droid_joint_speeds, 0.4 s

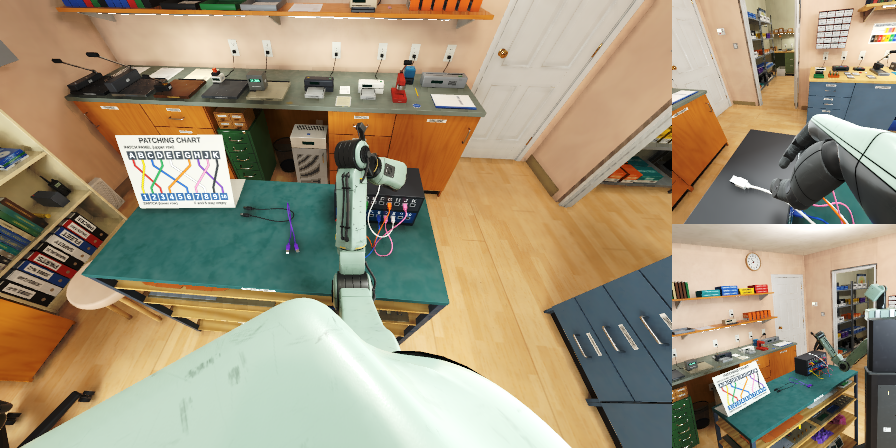R joints -59 36 105 -40 -107 88, 522 491 1099, 33 49 -81, 77 -63 -7, 8, tips 20 37 148, 21 76 150, 8 52 89, -13 49 80. Torso joints 633. Base. Head 59 52. Camera 68 65 1606, 32 53 -79, 86 -51 0

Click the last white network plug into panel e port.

[-0.07, -0.02, -0.07, -0.12, 0.17, 0.00, 0.93, 0.000, 0.000, 0.000, 0.000, 0.000, 0.000, 0.000, 0.000, 0.000, 0.000, 0.000, 0.000, 0.000, 0.000, 0.000, 0.000, 0.00, 0.00]
